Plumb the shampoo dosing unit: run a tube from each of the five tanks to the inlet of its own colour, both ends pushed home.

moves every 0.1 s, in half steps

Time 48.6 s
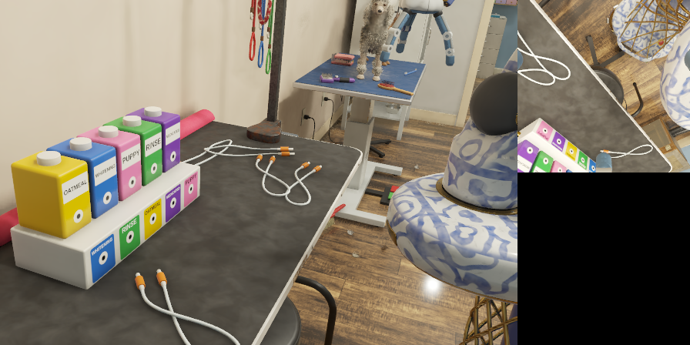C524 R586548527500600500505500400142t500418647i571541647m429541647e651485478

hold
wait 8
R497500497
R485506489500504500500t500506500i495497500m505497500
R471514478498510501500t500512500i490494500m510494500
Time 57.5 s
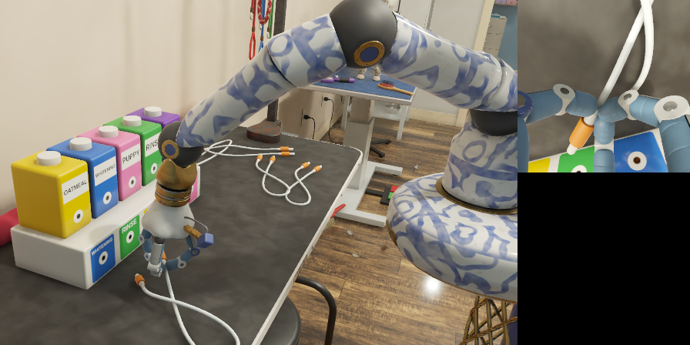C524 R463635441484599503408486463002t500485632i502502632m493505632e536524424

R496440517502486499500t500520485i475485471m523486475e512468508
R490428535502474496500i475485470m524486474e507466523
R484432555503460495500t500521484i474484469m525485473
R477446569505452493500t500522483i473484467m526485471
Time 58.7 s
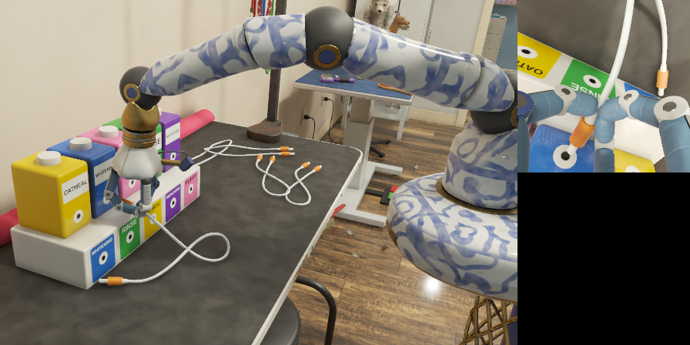C524 R447622464491599504459500409001t500486632i502502633m493505632e527531447

R500516500
hold
hold
hold
R494494502
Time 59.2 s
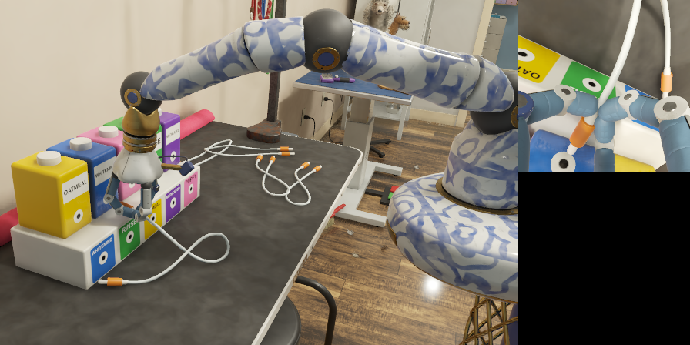C524 R447624464490599504459500409001t500486632i502502633m493505632e527531447

R487490506
R484492509
R485496507
R488498507
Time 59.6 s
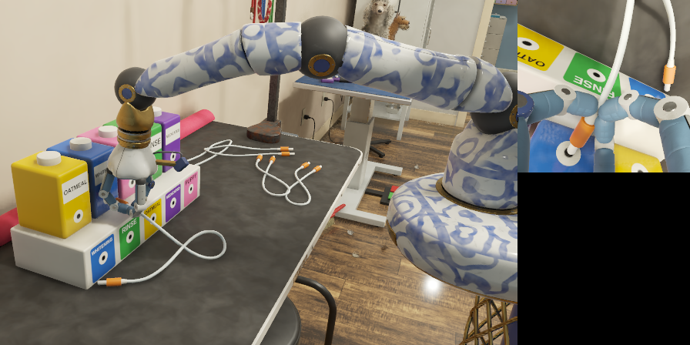C524 R444622465490599504459500409001t500486632i502502633m493505632e526535449

R490500506
hold
hold
hold
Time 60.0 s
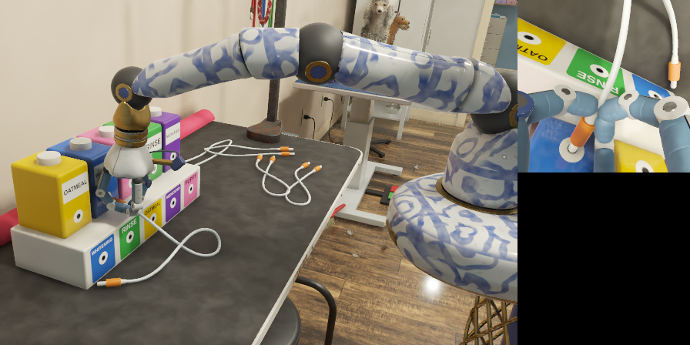C524 R442622466490599504459500409001t500486632i502502633m493505632e525537451

hold
hold
hold
R495488504
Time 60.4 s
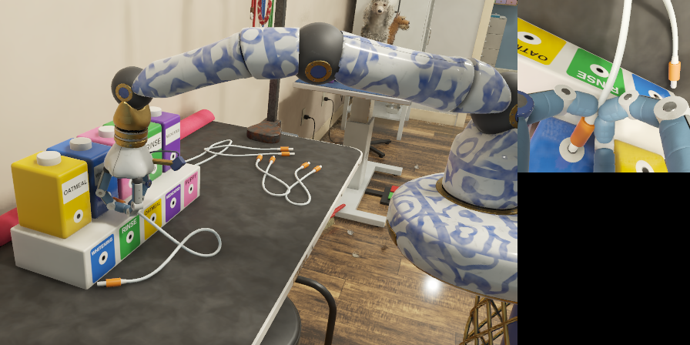C524 R442622466490599504459500409001t500486632i502502633m493505632e525537451

R494480505
R494484505501500504500
R494492502504500507500
R494496502507500515500
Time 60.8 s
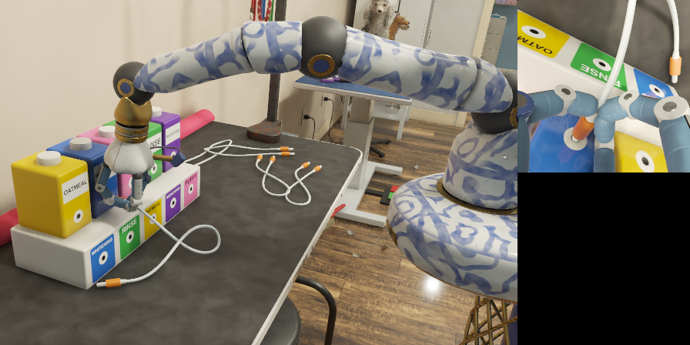C524 R442620466487599506460500409001t500486632i502502633m493505633e526535450

R496500501510500521500e518456459
R497500500511500525500
R497500500512500527500
R496498501510500521500
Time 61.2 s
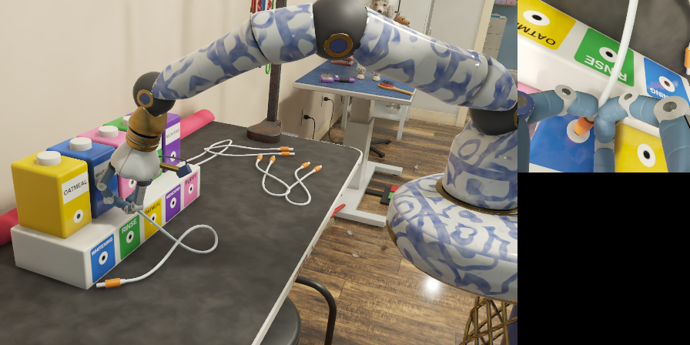C524 R441620467469594513460500408001t500486632i502503633m493505633e530525442

R493498501506500513500t500521483i473483467m525485471
R487502503t500519486i475484472m523486475
R484502506t500517488i477486476m520487479
R482502507t500515490i480487480m518489483
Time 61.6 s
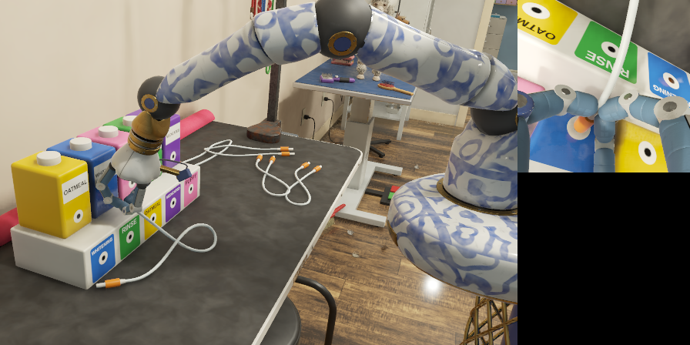C524 R440620467466593515460500408001t500486632i502502633m493505633e531524440

R481502508t500512492i483489484m515491486
R481502508t500510494i486491488m512492490
hold
hold
